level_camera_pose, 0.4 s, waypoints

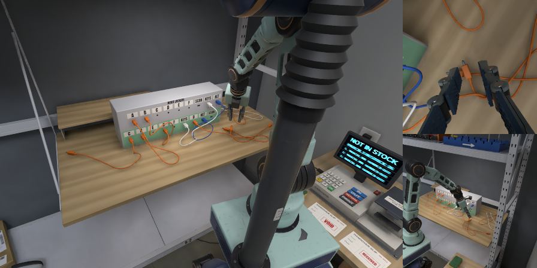R 176 490 882, 11 90 42, 96 1 -27, 30. Camera 583, 2 56 83, 100 -4 0
R544623471511590542596501473030

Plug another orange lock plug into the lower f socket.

R541624470509589544598500481030
